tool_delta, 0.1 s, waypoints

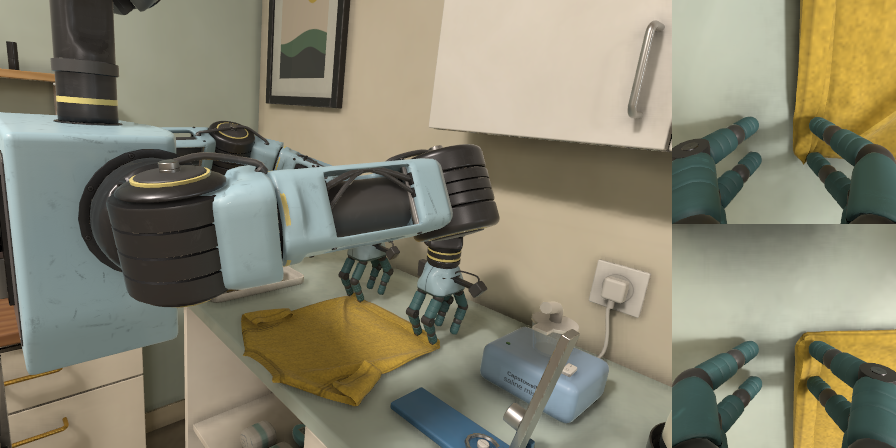R 221 382 753, 5 100 4, -80 7 -60, 43, tips 19 -30 131, 19 30 131, -19 30 131, -19 -29 131. L 97 382 919, 6 100 4, -80 7 -60, 44, tips 19 30 131, 19 -30 131, -19 -29 131, -19 30 131. Base. Camera 1288, 2 25 97, 100 -8 0

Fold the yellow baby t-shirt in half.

R499468486511499500501t500500500i500500500m500500500r500500500 L499471486511499500501t500499500i500500500m500500500r500500500 B500500500
